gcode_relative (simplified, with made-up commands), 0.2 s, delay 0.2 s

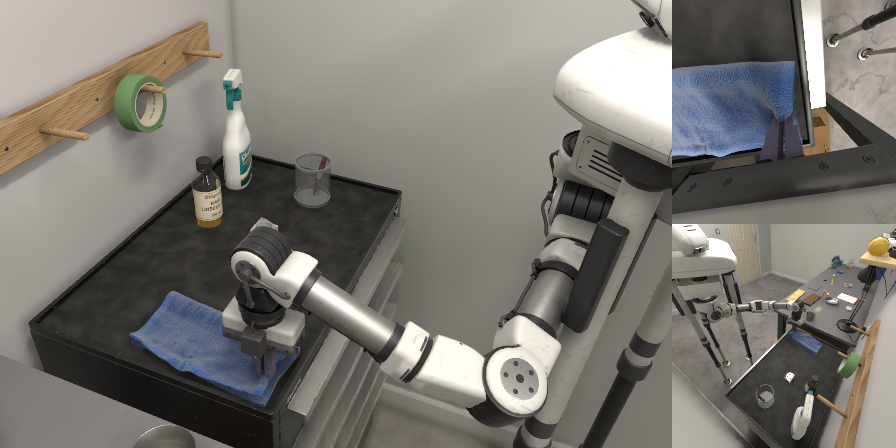R 387 525 30, 0 -1 -100, -82 -57 0, 5. Camera -157 828 754, 64 -50 -58, -59 -81 5

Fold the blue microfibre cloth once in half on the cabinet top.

G91 G1 X0.0 Y0.0 Z0.0 A0.0 B0.0 C0.0 S40.5
